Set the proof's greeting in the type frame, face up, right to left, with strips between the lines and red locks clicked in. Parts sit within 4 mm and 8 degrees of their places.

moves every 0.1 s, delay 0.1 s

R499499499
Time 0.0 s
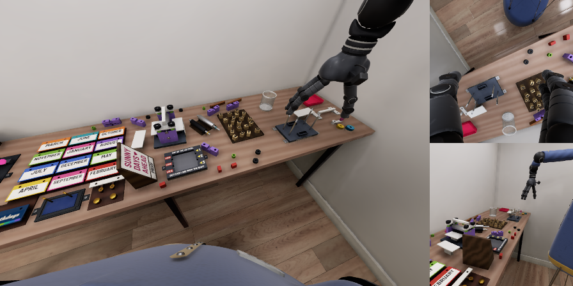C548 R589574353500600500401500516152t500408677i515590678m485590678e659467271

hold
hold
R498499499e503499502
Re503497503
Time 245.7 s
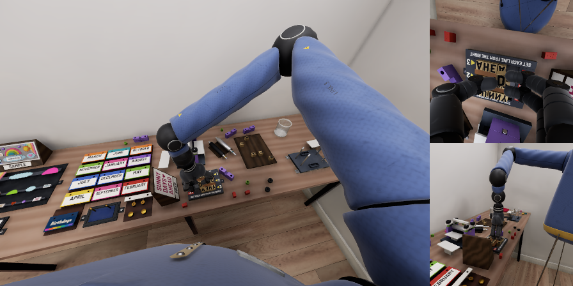C548 R480669327517598504405517474011t500482659i515516660m485516660e551532361

R496510497
R499504499
hold
hold
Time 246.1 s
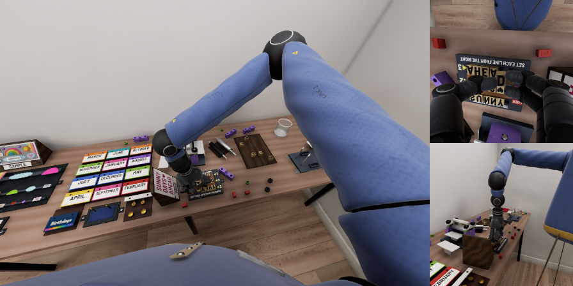C548 R478672327517598504404517477011t500482659i515516660m485516660e549534361

hold
hold
R499502499498501500500
R499505499496502501500
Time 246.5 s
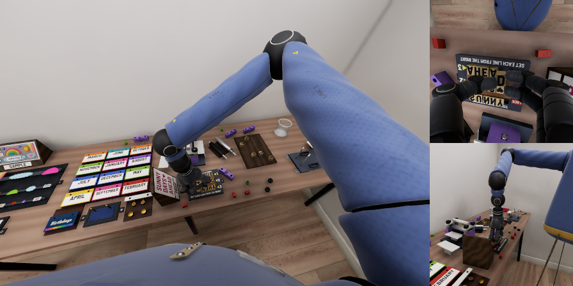C548 R479673327517599503404517477011t500482659i515516660m485516660e549535362

R499507499496502501500
R500506500
R499504500
R498503500
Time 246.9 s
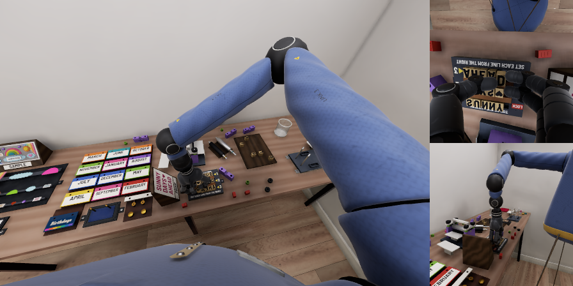C548 R478676326516599499404515478011t500482659i515516660m485516660e551538362

R499504499
R500504499
R500506500
R500508500
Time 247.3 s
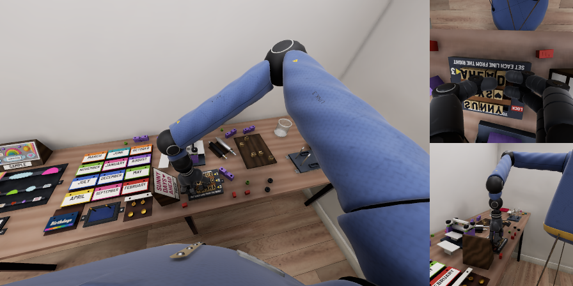C548 R478678327516599499404515478011t500482659i515516660m485516660e551540362

R501506499
R502503500
hold
Ri500497498m500498500
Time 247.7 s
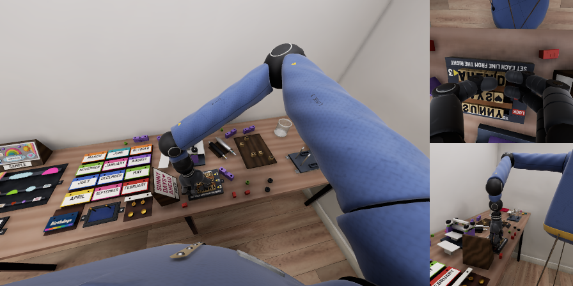C548 R479680327516599499404515478011t500482659i515516660m485516660e552542362

hold
hold
R499499499
hold
hold
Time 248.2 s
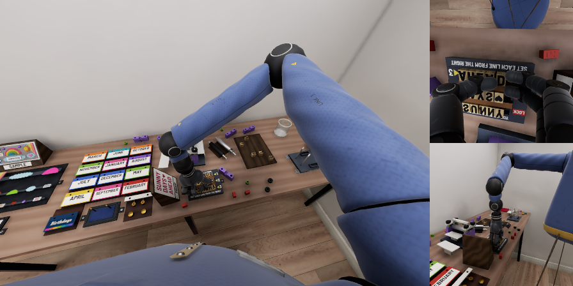C548 R479680327516599499404515478011t500482659i515516660m485516661e552542362

hold
Rt500502499i500498499
Rt500501500i500499500m500499500
Rt500499500i500501500m500501500
Rt500497500i500503500m500503500
Rt500496500i500504500m500504500
Rt500497500
